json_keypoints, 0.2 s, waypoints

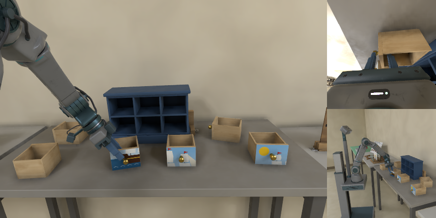R 532 12 61, 27 -45 -85, 85 53 -1, 33. Base. Camera -3 -377 416, 88 36 -30, 36 -93 -5
{"arm": {"points": [499.1, 66.2, 162.7, 509.5, -1.7, 60.8, 554.2, 26.1, 60.5]}, "base": [0.0, 0.0, 0.000]}

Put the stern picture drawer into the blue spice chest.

{"arm": {"points": [499.8, 68.1, 166.0, 523.5, 7.9, 64.4, 541.3, 18.9, 64.2]}}
